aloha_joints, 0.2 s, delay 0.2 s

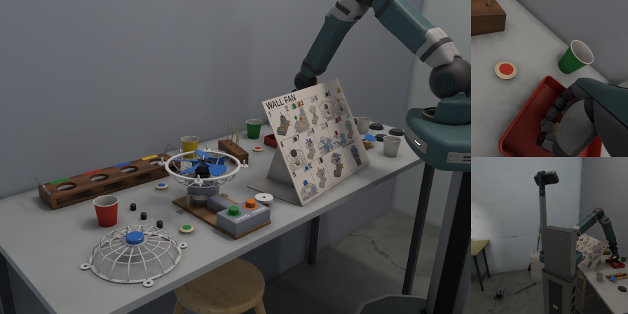R joints 38 44 108 8 9, 478 -300 12, -16 25 -96, 67 -68 -29, 0, tips 17 35 106, 19 55 108, 7 45 63. Torso joints 638. Base. Camera 543 1279 580, 7 -93 -37, -100 -8 2
[0.662, 0.773, 1.883, 0.131, 0.154, 0.00, 0.017, 0.035, 0.106, 0.019, 0.055, 0.108, 0.007, 0.045, 0.063, 0.638, 0.000, 0.000, 0.000]

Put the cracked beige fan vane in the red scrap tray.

[0.662, 0.773, 1.883, 0.131, 0.155, 0.06, 0.017, 0.030, 0.106, 0.018, 0.060, 0.108, 0.007, 0.045, 0.063, 0.638, 0.000, 0.000, 0.000]
